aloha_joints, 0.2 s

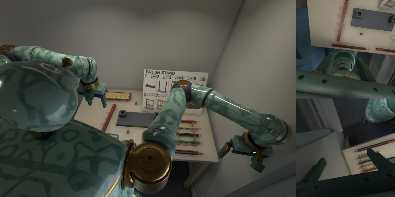R joints 94 10 82 118 46 123 9, 210 -566 305, 0 0 -100, 0 100 0, 110. L joints 111 23 -91 119 137 -106 129, 351 47 335, 0 1 -100, -1 -100 -1, 60. Torso joints 340. Base. Camera -71 -253 893, 66 10 -74, 16 -99 2
[1.929, 0.397, -1.591, 2.081, 2.392, -1.856, 2.256, 0.55, 1.638, 0.178, 1.431, 2.067, 0.804, 2.140, 0.158, 1.00, 0.340, 0.000, 0.000, 0.000]

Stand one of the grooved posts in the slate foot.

[1.940, 0.470, -1.590, 2.132, 2.407, -1.866, 2.247, 0.55, 1.641, 0.180, 1.429, 2.065, 0.802, 2.141, 0.158, 1.00, 0.338, 0.000, 0.000, 0.000]
